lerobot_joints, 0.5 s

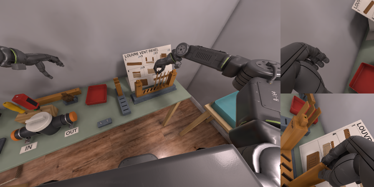R joints 89 51 -97 80 119 -48 -45, 602 -219 1017, 5 7 -100, 49 87 9, 0, tips 13 33 104, 20 45 105, 5 45 105, -8 35 48, -18 34 43. L joints 62 68 -42 101 82 -66 2, 563 327 1141, 16 -8 -98, -89 42 -18, 66, tips 12 0 104, 18 -78 106, 3 -79 105, -11 -79 102, -23 -80 90. Torso joints 769. Base. Head -10 52. Camera 128 -13 1432, 60 -11 -79, -18 -98 0
{"right_j1.pos": 89.4, "right_j2.pos": 51.4, "right_j3.pos": -97.0, "right_j4.pos": 79.5, "right_j5.pos": 118.5, "right_j6.pos": -48.4, "right_j7.pos": -44.6, "right_grip.pos": 0, "right_thumb_x.pos": 12.8, "right_thumb_y.pos": 32.7, "right_thumb_z.pos": 103.8, "right_index_x.pos": 20.0, "right_index_y.pos": 44.6, "right_index_z.pos": 105.4, "right_middle_x.pos": 5.1, "right_middle_y.pos": 44.8, "right_middle_z.pos": 104.6, "right_ring_x.pos": -8.1, "right_ring_y.pos": 34.7, "right_ring_z.pos": 47.8, "right_little_x.pos": -18.0, "right_little_y.pos": 34.1, "right_little_z.pos": 43.4, "left_j1.pos": 62.4, "left_j2.pos": 68.1, "left_j3.pos": -42.0, "left_j4.pos": 100.5, "left_j5.pos": 82.2, "left_j6.pos": -66.1, "left_j7.pos": 1.8, "left_grip.pos": 82, "left_thumb_x.pos": 12.4, "left_thumb_y.pos": 0.0, "left_thumb_z.pos": 104.3, "left_index_x.pos": 17.9, "left_index_y.pos": -78.3, "left_index_z.pos": 105.6, "left_middle_x.pos": 3.1, "left_middle_y.pos": -78.8, "left_middle_z.pos": 105.3, "left_ring_x.pos": -10.5, "left_ring_y.pos": -79.3, "left_ring_z.pos": 102.4, "left_little_x.pos": -23.5, "left_little_y.pos": -79.6, "left_little_z.pos": 90.0, "t1.pos": 769.2, "forward.pos": 0.0, "left.pos": 0.0, "turn_left.pos": 0.0, "pan.pos": -10.1, "tilt.pos": 51.9}

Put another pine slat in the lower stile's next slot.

{"right_j1.pos": 90.7, "right_j2.pos": 50.3, "right_j3.pos": -100.4, "right_j4.pos": 79.7, "right_j5.pos": 116.9, "right_j6.pos": -46.9, "right_j7.pos": -40.0, "right_grip.pos": 0, "right_thumb_x.pos": 19.8, "right_thumb_y.pos": 73.1, "right_thumb_z.pos": 75.1, "right_index_x.pos": 14.0, "right_index_y.pos": 21.6, "right_index_z.pos": 92.3, "right_middle_x.pos": 3.8, "right_middle_y.pos": 25.0, "right_middle_z.pos": 91.1, "right_ring_x.pos": -8.2, "right_ring_y.pos": 34.8, "right_ring_z.pos": 47.6, "right_little_x.pos": -17.3, "right_little_y.pos": 33.3, "right_little_z.pos": 43.9, "left_j1.pos": 62.4, "left_j2.pos": 68.1, "left_j3.pos": -42.0, "left_j4.pos": 100.5, "left_j5.pos": 82.2, "left_j6.pos": -66.1, "left_j7.pos": 1.8, "left_grip.pos": 82, "left_thumb_x.pos": 12.5, "left_thumb_y.pos": 0.8, "left_thumb_z.pos": 104.9, "left_index_x.pos": 17.9, "left_index_y.pos": -78.3, "left_index_z.pos": 105.6, "left_middle_x.pos": 3.6, "left_middle_y.pos": -79.3, "left_middle_z.pos": 105.4, "left_ring_x.pos": -10.1, "left_ring_y.pos": -79.0, "left_ring_z.pos": 102.4, "left_little_x.pos": -23.5, "left_little_y.pos": -79.8, "left_little_z.pos": 89.9, "t1.pos": 769.0, "forward.pos": 0.0, "left.pos": 0.0, "turn_left.pos": 0.0, "pan.pos": -10.1, "tilt.pos": 51.9}
